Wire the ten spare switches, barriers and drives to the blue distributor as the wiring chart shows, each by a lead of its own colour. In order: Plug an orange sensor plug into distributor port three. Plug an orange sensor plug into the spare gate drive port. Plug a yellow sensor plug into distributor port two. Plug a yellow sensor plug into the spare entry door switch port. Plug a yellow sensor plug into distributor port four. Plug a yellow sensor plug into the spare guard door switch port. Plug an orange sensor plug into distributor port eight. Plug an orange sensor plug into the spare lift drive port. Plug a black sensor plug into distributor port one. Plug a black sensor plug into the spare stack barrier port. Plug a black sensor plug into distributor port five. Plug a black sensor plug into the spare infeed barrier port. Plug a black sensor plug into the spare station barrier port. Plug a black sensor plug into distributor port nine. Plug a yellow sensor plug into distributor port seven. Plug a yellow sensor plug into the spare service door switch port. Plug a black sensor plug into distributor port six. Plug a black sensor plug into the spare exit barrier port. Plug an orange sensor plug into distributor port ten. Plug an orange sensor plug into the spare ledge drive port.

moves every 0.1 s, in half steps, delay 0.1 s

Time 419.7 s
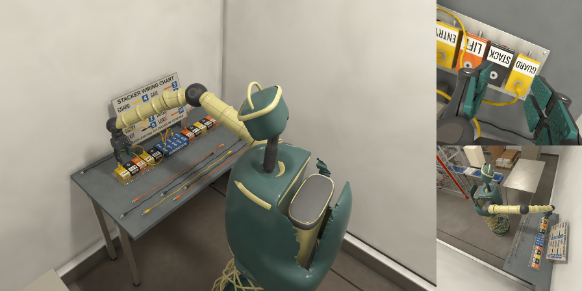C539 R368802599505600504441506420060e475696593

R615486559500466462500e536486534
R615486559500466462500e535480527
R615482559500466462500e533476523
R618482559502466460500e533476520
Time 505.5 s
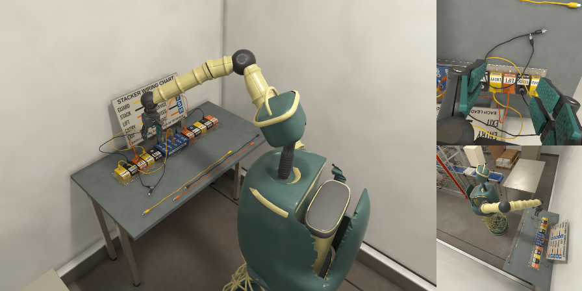C539 R412760589492600506418497443070e527656594

R499518504499506499500e490512505
Re499502501
hold
hold
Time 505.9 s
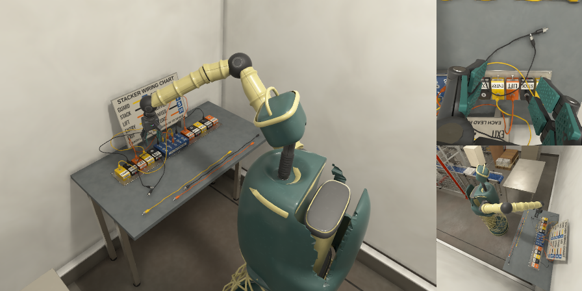C539 R412766591495600505414498448070e524660595

hold
R498518493496494496490
R495538487491488492500
R491564480487480485500
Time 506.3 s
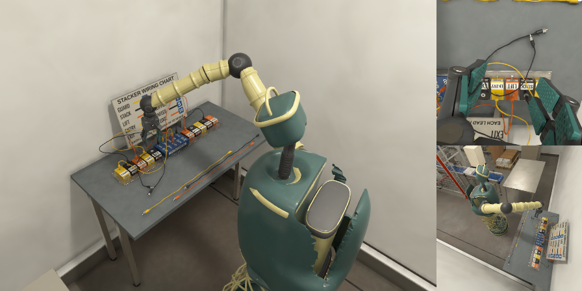C539 R412767590496600503415498447064e523661595

R488584472484472479500
R485604466482466475500e428598512
R485614461479462472500e420616507
R485620461477462472500e415622494
